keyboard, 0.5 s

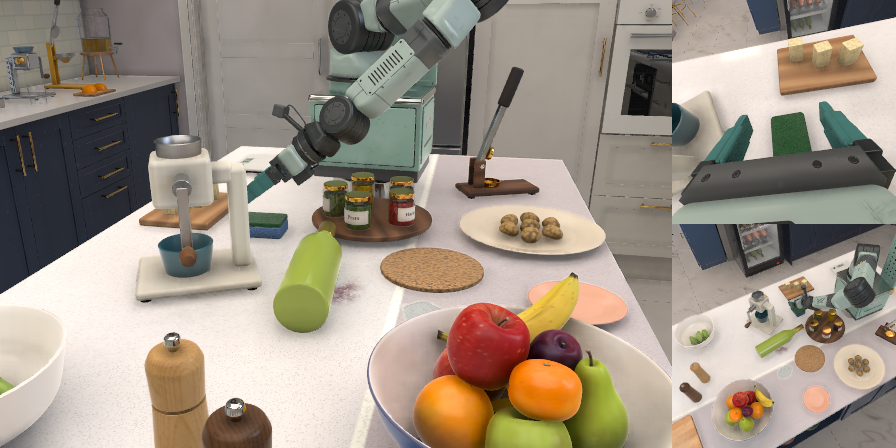R -160 340 1147, -78 61 14, 18 0 98, 94. Camera 434, 0 34 94, 100 1 0

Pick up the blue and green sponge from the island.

> a4 f13 s1
